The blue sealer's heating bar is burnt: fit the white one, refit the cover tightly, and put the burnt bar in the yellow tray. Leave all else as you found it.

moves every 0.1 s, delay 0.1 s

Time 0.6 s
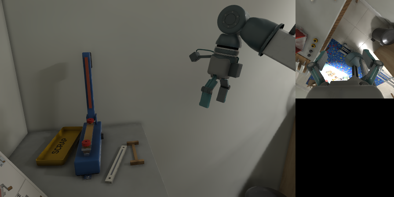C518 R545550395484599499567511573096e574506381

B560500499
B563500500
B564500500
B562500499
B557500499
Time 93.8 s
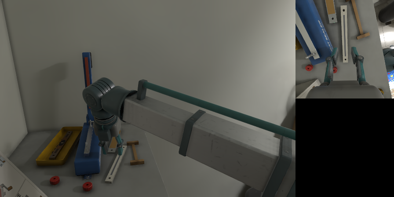C518 R471594407504595532599500487038e489544375

R504534526
R503535526
R503530520
R502523513
R501513506
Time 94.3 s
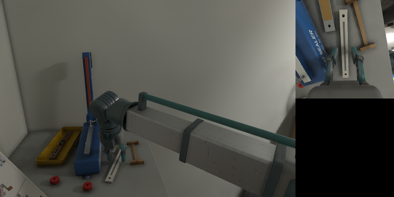C518 R473607416505595532599499487038e490554383

R500506502
hold
R500500500500500501471
hold
hold
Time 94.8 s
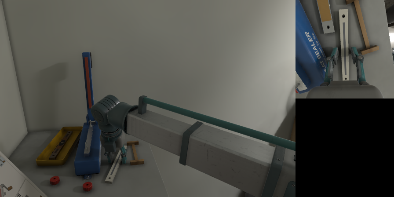C518 R473609417504595532599500487037e490557384

hold
hold
hold
R500499500
R500491500
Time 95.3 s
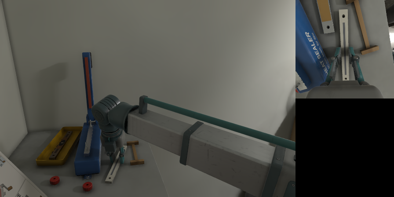C518 R473609417504595532599500487021e491557384

R500482500
R500476500
R500477500
R500484500
R500491500
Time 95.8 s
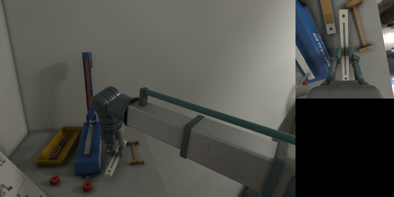C518 R473602417504595532599501487021e491552384

hold
hold
hold
R496490502500498500500
R491478505500496500500
R484463509500492500500
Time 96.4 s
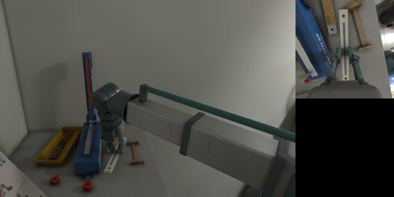C518 R472599417503595532599500488021e491549384

R479454511500490500500
R474451514500488500500
R469454517500488500500
R461468522500487500500
R454484525500488500500
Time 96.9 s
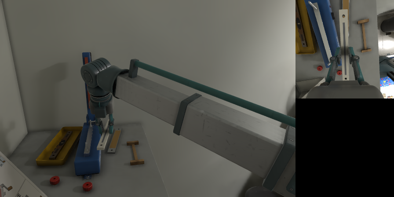C518 R462580423498595532600500504021e484533389

R454499525501489500500
R459506522501491500500
R472511515501494500500
R485513508500496500500
R494510503
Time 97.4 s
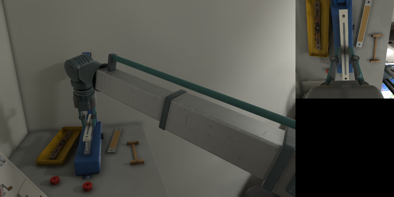C518 R445580432495595532598500517021e469531399

hold
hold
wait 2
R500501500
R500502500
R500504500
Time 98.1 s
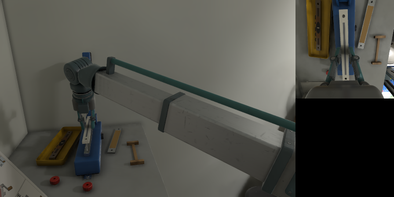C518 R444583432494595532598500519021e468533400

R500505500
R500507500
R500507500
R500507500
R500507500
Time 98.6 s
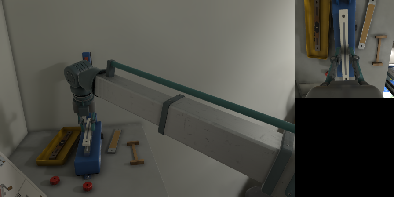C518 R444585432494595532598500519021e468535400

R500507500
R500507500
R501507500
R501507500
R500507500
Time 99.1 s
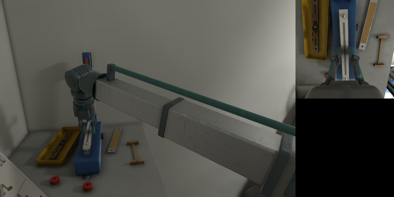C518 R444588432494595532598500519021e468538400

R500507500
R500507500
R500507500
hold
hold
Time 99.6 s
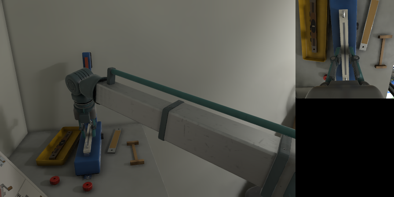C518 R444591432494595532598500519021e468541400

hold
R500502500500500500516
hold
hold
hold
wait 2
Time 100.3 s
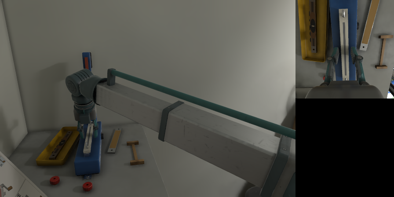C518 R444592432494595532598500519037e468542400

R501495500500500500509
R502485502500501500500
R508474507501503500500
R519467516501505500500
R529472524502508500500
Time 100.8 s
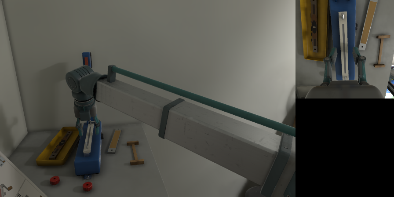C518 R445588433494595532598500517046e468538401

R537486530502509500500
R537507530502510500500
R534525528502510500500
R527534522502509500500
R520534517502507500500
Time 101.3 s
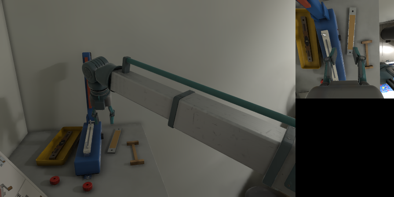C518 R459584444498594535600500505046e479535409

R513525510501504500500
R507514505
R502505502500501500500
hold
hold
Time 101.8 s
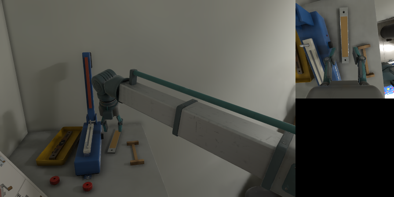C518 R465594449501593536600500498046e483544412

R500500500
R500501501
R500511508
R500522517
R501532525
R501536527
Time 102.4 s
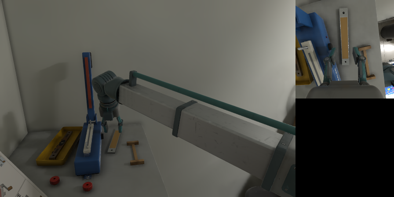C518 R465597451501593536600500498046e483547414

R500531521
R500524514
R500515507
hold
hold
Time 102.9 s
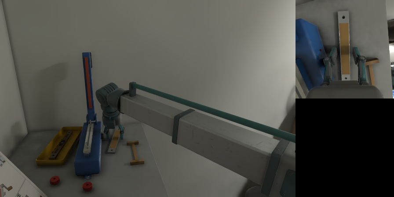C518 R465609459501593536600500498046e482557422

R500500500500500500472
hold
hold
hold
hold
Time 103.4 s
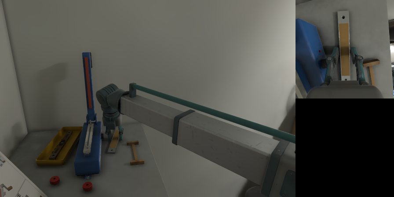C518 R465609460501593536600500498030e483558422

hold
R500499500
R500492500
R500483500
R500476500
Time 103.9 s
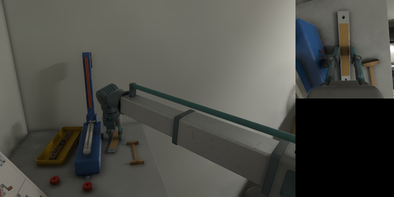C518 R465609460501593536600500498029e483558422

R500475500
R500482500
hold
hold
hold
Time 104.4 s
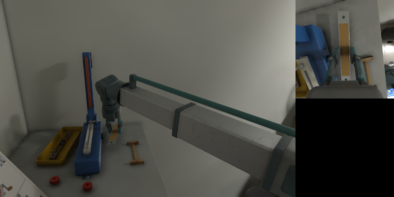C518 R465601460501593536600500498029e482550422

R497488496500498500500
R494476491500497500500
R489461484500495500500
R485454479500494500500
R480452474500493500500
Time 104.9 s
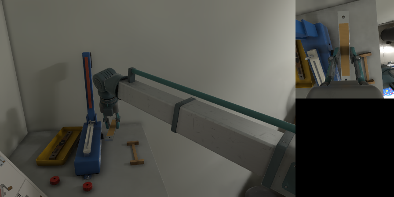C518 R462592456499593536600500502029e481544420

R477455469500492500500
R472469462500492500500
R468485457500492500500
R467498456500493500500
R470506461500494500500
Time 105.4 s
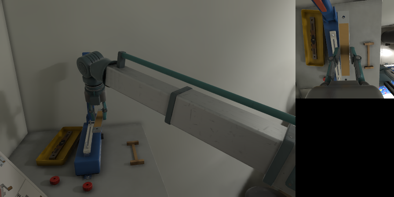C518 R451578441495593536599500513029e474530408

R480511473
R489514485
hold
R499506498
R500502499500499500500
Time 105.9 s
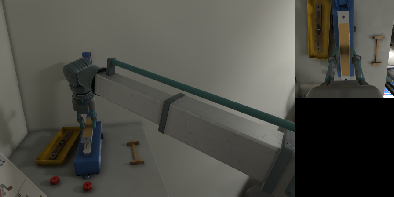C518 R445582433494593536598500517029e468534398

hold
R500500500
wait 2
R500500500
R500502500
R500504500
R500506501
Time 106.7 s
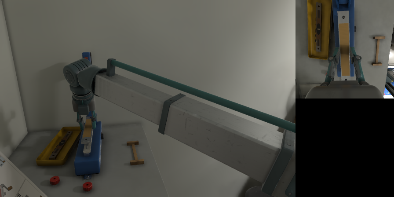C518 R444583432494593536598500518029e468534398

R500507500
R500507500
R500507500
R500507500
R500507500
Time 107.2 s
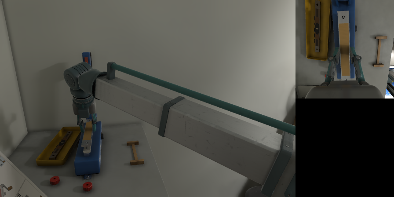C518 R444586432494593536598500518029e468537398

R500507500
R500507500
R500506500
R500504500
R500502500
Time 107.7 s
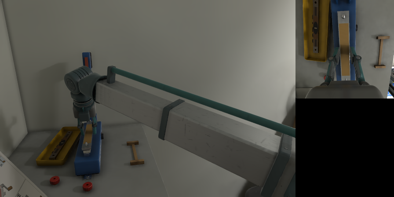C518 R444589433494593536598500518029e468540398

hold
hold
hold
R500501500499500500516
hold
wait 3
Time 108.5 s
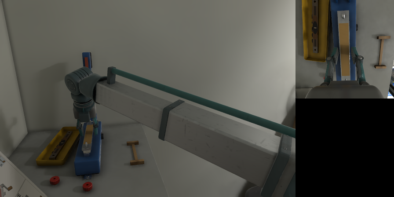C518 R444589433493593535598500518043e468540398

hold
R500498499
R498488496500497499500
R496478490499492496500
R490472477497480492500
R484474464494469489500
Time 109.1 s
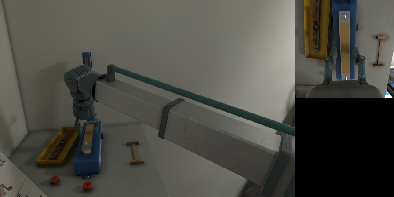C518 R444586431494594534598499521045e468537398

R480480454492461487500
R479486451492458487500
R479496450492457487500
R480507452491457489500
R481520456491457490500
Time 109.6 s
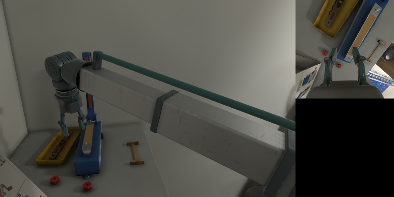C518 R436578413495597522572488568045e460528388

R483529461490456492500
R484537464490456493500
R486540467490457494500
R489537473492463496500
R491529479493471498500
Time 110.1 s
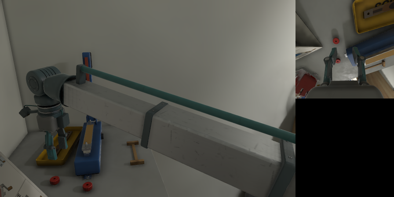C518 R429590396499600506515494599045e451538381

R495518487496482499500
hold
hold
hold
hold
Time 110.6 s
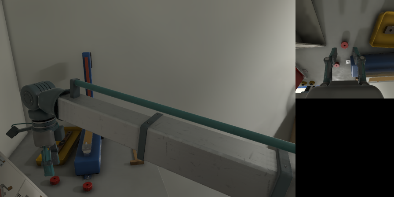C518 R427598391500600500488500599045e449544379

hold
R500509500
R500517500
R500524500
R500524500
R500521500
R500517500
